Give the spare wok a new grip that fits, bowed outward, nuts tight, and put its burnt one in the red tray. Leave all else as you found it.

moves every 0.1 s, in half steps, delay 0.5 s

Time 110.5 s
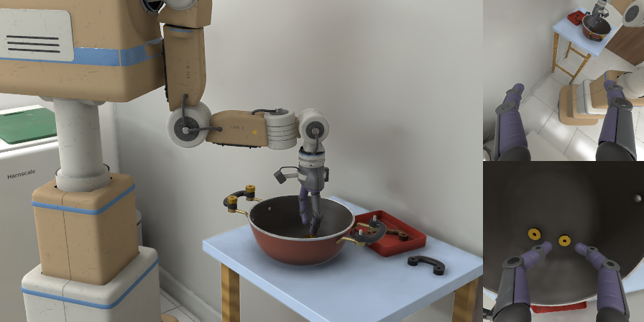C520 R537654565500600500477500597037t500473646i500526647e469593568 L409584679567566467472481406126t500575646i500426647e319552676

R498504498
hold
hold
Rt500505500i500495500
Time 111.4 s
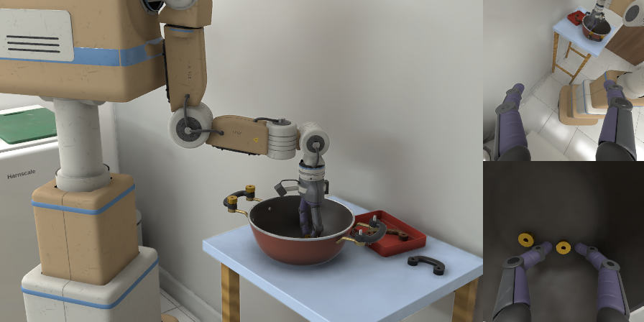C520 R537661566500600500477500597035t500474646i500526647e470593567 L409584679567566467472481406126t500575646i500426647e319552676

R500498498t500503500i500498500
R500494498t500506497i500490496
R500472498500498500500t500512495i500481492
R502448498500494500500t500517492i500474487
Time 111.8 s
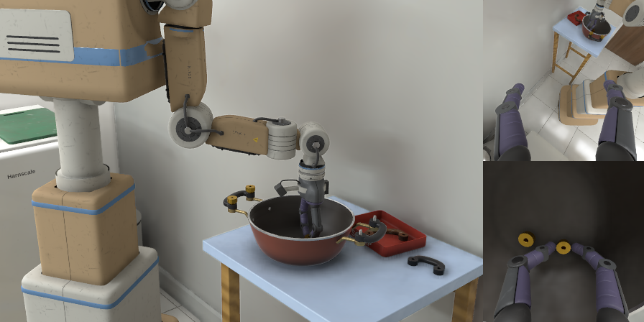C520 R537661566500600500477500597022t500481646i500519647e470593567 L409584679567566467472481406126t500575646i500426647e319552676

R506428495500482500500i500475489
R509422491500470500500t500517493
R515422489500464500500
R521426488500464500500
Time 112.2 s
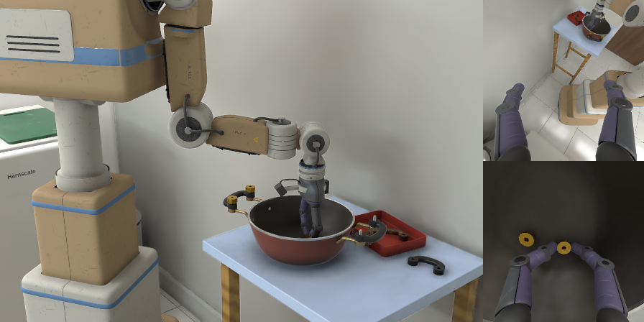C520 R538659566500600500476500597018t500483646i500518646e470593567 L409584679567566467472481406126t500575646i500426647e319552676

R529438481500464502500
R538450477498464502500
R550464472498464500500
R557474465500462500500
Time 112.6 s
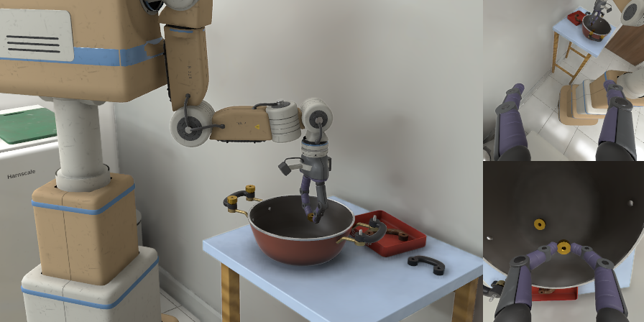C520 R540643564501600500458500591017t500483645i500517646e473593571 L409584679567566467472481406126t500575646i500426647e319552676

R565482460500464500500
R569488458500464500500
R569492460500464500500
R563492462500468498500
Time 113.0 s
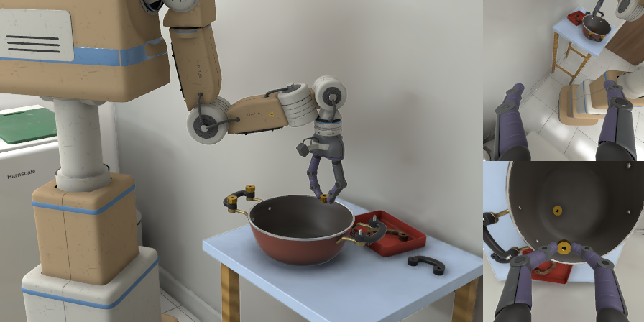C520 R546633561500600500438501578017t500483645i500517646e481592572 L409584679567566467472481406126t500575646i500426647e319552676

R548492470500476498500
R532492477500482498500
R515494489500490498500
hold
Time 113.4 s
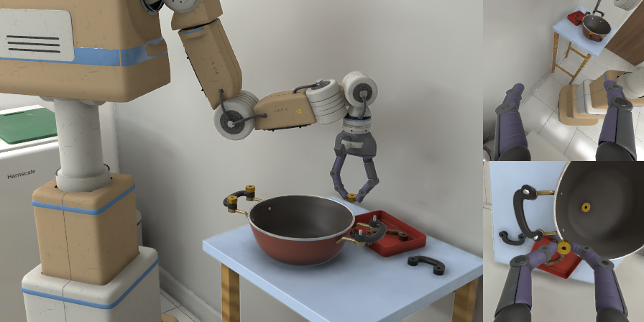C520 R563630551499600500417499555017t500483645i500517646e500587567 L410584678567566467472481406126t500575646i500426647e319552676

hold
hold
hold
hold
